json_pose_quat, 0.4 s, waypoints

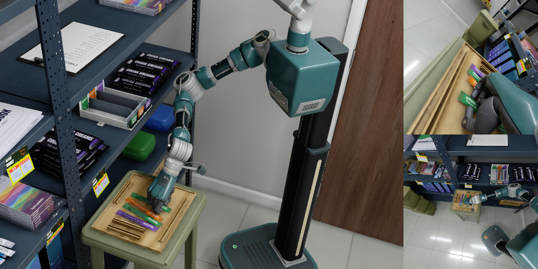R 560 92 219, 9 -4 -99, 76 65 4, 8, tips 17 30 105, 18 62 107, 6 43 73, -10 40 65, -21 39 59. Base. Camera 971 1300 1536, -33 -72 -61, -92 38 5
{"arm": {"position": [0.560, 0.092, 0.219], "rotation": [0.050, 0.417, 0.908, 0.000], "gripper": 0.008, "thumb": [0.017, 0.030, 0.105], "index": [0.018, 0.062, 0.107], "middle": [0.006, 0.043, 0.073], "ring": [-0.010, 0.040, 0.065], "little": [-0.021, 0.039, 0.059]}, "base": [0.000, 0.000, 0.000]}

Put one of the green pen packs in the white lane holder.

{"arm": {"position": [0.560, 0.092, 0.249], "rotation": [0.051, 0.412, 0.910, -0.004], "gripper": 0.000, "thumb": [0.018, 0.034, 0.104], "index": [0.019, 0.058, 0.106], "middle": [0.007, 0.043, 0.069], "ring": [-0.010, 0.040, 0.061], "little": [-0.020, 0.040, 0.055]}, "base": [0.000, 0.001, 0.000]}
